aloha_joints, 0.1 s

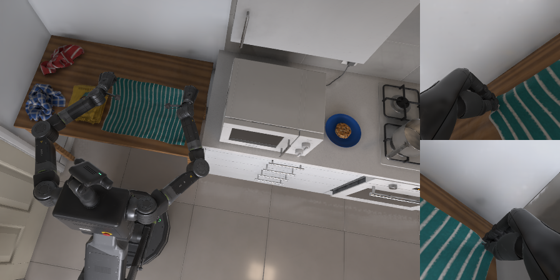R joints 75 38 -56 72 30 -43 39, 772 -282 869, 48 0 -88, 88 0 48, 0, tips 13 47 123, 22 50 126, 2 51 126, -13 47 122, -28 49 110. L joints 88 29 -81 73 23 -48 65, 772 158 870, 48 0 -88, -88 1 -48, 0, tips 15 -43 125, 22 -49 125, 6 -54 127, -12 -47 122, -28 -48 109. Torso joints 180. Base. Camera -63 -460 2441, 34 1 -94, 16 -99 5
[1.537, 0.508, -1.408, 1.268, 0.409, -0.836, 1.137, 0.00, 0.015, -0.043, 0.125, 0.022, -0.049, 0.125, 0.006, -0.054, 0.127, -0.012, -0.047, 0.122, -0.028, -0.048, 0.109, 1.305, 0.660, -0.979, 1.252, 0.518, -0.743, 0.686, 0.00, 0.013, 0.047, 0.123, 0.022, 0.050, 0.126, 0.002, 0.051, 0.126, -0.013, 0.047, 0.122, -0.028, 0.049, 0.110, 0.180, 0.000, 0.000, 0.000]

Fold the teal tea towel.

[1.518, 0.444, -1.405, 1.123, 0.394, -0.749, 1.118, 0.00, 0.021, -0.085, 0.103, 0.018, -0.027, 0.114, 0.005, -0.040, 0.120, -0.012, -0.048, 0.122, -0.028, -0.049, 0.109, 1.315, 0.597, -0.986, 1.116, 0.516, -0.659, 0.649, 0.00, 0.020, 0.080, 0.103, 0.018, 0.026, 0.114, 0.005, 0.041, 0.120, -0.013, 0.047, 0.122, -0.028, 0.049, 0.110, 0.180, 0.000, 0.000, 0.000]
